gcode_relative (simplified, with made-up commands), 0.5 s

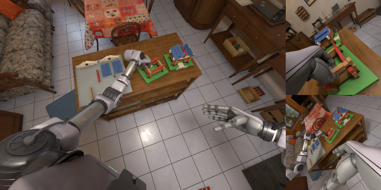R 399 -174 428, -50 80 -33, 77 24 -59, 96, tips 15 -12 123, 26 105 124, 5 106 125, -16 106 122, -40 102 103. L 685 264 115, 6 -4 -100, -84 53 -7, 8, tips 15 -36 124, 22 -59 125, 5 -58 125, -12 -43 56, -28 -40 50. Base. Head 30 69. Camera 209 28 838, 32 18 -93, 50 -87 0

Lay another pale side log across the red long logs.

T2 G91 G1 X0.1 Y-0.5 Z-11.8 A0.0 B0.0 C0.0 S0.0
